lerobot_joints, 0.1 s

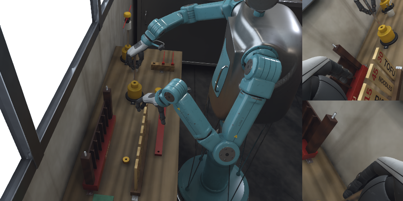R joints 61 37 -68 105 40 -69 44, 518 -119 200, 3 0 -100, 94 35 2, 3, tips 15 35 124, 21 54 125, 4 54 125. L joints 15 27 -1 130 45 -99 -7, 398 231 228, 0 0 -100, -82 57 0, 96, tips 15 12 123, 21 -106 124, 4 -106 125. Torso joints 416. Base. Camera 349 1058 1065, 5 -74 -68, -99 -10 4
{"right_j1.pos": 60.9, "right_j2.pos": 36.9, "right_j3.pos": -67.7, "right_j4.pos": 104.8, "right_j5.pos": 39.6, "right_j6.pos": -69.1, "right_j7.pos": 43.8, "right_grip.pos": 4, "right_thumb_x.pos": 15.5, "right_thumb_y.pos": 35.5, "right_thumb_z.pos": 123.9, "right_index_x.pos": 20.6, "right_index_y.pos": 54.2, "right_index_z.pos": 125.4, "right_middle_x.pos": 4.5, "right_middle_y.pos": 53.6, "right_middle_z.pos": 125.2, "left_j1.pos": 15.3, "left_j2.pos": 26.7, "left_j3.pos": -0.8, "left_j4.pos": 130.3, "left_j5.pos": 45.1, "left_j6.pos": -99.4, "left_j7.pos": -6.5, "left_grip.pos": 100, "left_thumb_x.pos": 15.2, "left_thumb_y.pos": 12.0, "left_thumb_z.pos": 123.1, "left_index_x.pos": 21.2, "left_index_y.pos": -105.7, "left_index_z.pos": 124.2, "left_middle_x.pos": 4.1, "left_middle_y.pos": -106.2, "left_middle_z.pos": 125.3, "t1.pos": 416.1, "forward.pos": 0.0, "left.pos": 0.0, "turn_left.pos": 0.0}

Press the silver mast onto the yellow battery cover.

{"right_j1.pos": 60.0, "right_j2.pos": 37.0, "right_j3.pos": -68.0, "right_j4.pos": 104.5, "right_j5.pos": 38.7, "right_j6.pos": -68.0, "right_j7.pos": 43.9, "right_grip.pos": 0, "right_thumb_x.pos": 17.0, "right_thumb_y.pos": 44.0, "right_thumb_z.pos": 121.2, "right_index_x.pos": 20.0, "right_index_y.pos": 47.2, "right_index_z.pos": 122.8, "right_middle_x.pos": 4.7, "right_middle_y.pos": 50.9, "right_middle_z.pos": 124.0, "left_j1.pos": 15.2, "left_j2.pos": 26.7, "left_j3.pos": -0.7, "left_j4.pos": 130.2, "left_j5.pos": 45.2, "left_j6.pos": -99.4, "left_j7.pos": -6.6, "left_grip.pos": 100, "left_thumb_x.pos": 15.2, "left_thumb_y.pos": 12.0, "left_thumb_z.pos": 123.1, "left_index_x.pos": 21.2, "left_index_y.pos": -105.7, "left_index_z.pos": 124.2, "left_middle_x.pos": 4.1, "left_middle_y.pos": -106.2, "left_middle_z.pos": 125.3, "t1.pos": 416.1, "forward.pos": -0.1, "left.pos": 0.0, "turn_left.pos": 0.0}
